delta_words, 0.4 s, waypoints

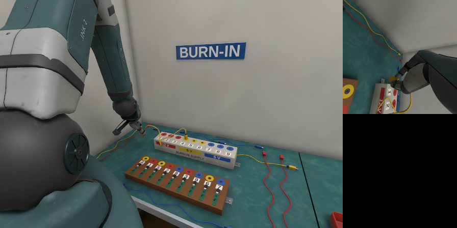R -154 370 681, 40 88 28, -51 -4 86, 2, tips 16 34 124, 16 57 125, 6 45 63. Base. Camera 508, -2 39 92, 100 6 0

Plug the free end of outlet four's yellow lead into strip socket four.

R right 5 down 16 near 52 tipaway 1 ccw 12 tipright 13 close 2t501509497i501491497m500500500 B500500500
